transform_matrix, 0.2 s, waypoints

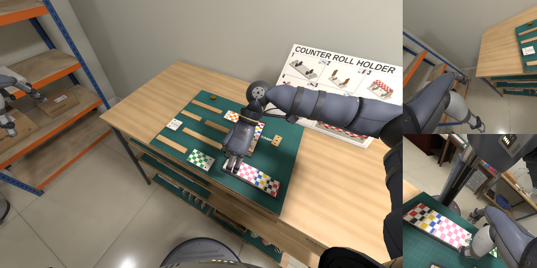R 392 -140 81, -2 1 -100, -82 57 2, 63, tips 15 7 125, 24 86 125, 7 86 125, -10 40 63, -21 39 58. L 448 413 271, 0 0 -100, -100 0 0, 96, tips 15 12 123, 23 -106 124, 6 -106 125, -10 -40 67, -21 -39 60. Base. Head -3 51. Camera 125 -5 560, 63 -4 -78, -6 -100 0
right matrix: -0.567 -0.824 -0.019 0.392 -0.824 0.567 0.010 -0.140 0.002 0.022 -1.000 0.081; gripper: 0.063; thumb: 0.015 0.007 0.125; index: 0.024 0.086 0.125; middle: 0.007 0.086 0.125; ring: -0.010 0.040 0.063; little: -0.021 0.039 0.058
left matrix: 0.001 -1.000 -0.001 0.448 -1.000 -0.001 0.003 0.413 -0.003 0.001 -1.000 0.271; gripper: 0.096; thumb: 0.015 0.012 0.123; index: 0.023 -0.106 0.124; middle: 0.006 -0.106 0.125; ring: -0.010 -0.040 0.067; little: -0.021 -0.039 0.060
base: 0.000 0.000 0.000
head: -0.059 0.891

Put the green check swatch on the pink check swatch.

right matrix: -0.567 -0.824 -0.025 0.407 -0.824 0.567 0.010 -0.097 0.006 0.026 -1.000 0.091; gripper: 0.064; ring: -0.010 0.040 0.065; little: -0.021 0.039 0.059
left matrix: 0.001 -1.000 -0.002 0.449 -1.000 -0.001 0.002 0.414 -0.002 0.002 -1.000 0.271; middle: 0.005 -0.106 0.125; ring: -0.010 -0.040 0.066
